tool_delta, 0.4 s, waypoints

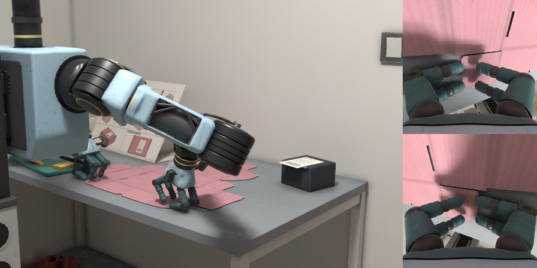R -81 487 1408, -27 93 24, 69 36 -63, 18, tips 19 -17 109, 19 17 109, -19 17 109, -19 -17 109. L -333 488 1640, 27 94 -23, 69 -35 -63, 17, tips 19 16 109, 19 -16 108, -19 -16 108, -19 16 109. Base. Camera 485, 0 20 98, 100 0 0

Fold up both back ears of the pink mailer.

R500491492505500500500t500500500i500500501m500500500r500500500 L500509495495500500502t500500500i500498503m500496503r500500500 B500500500
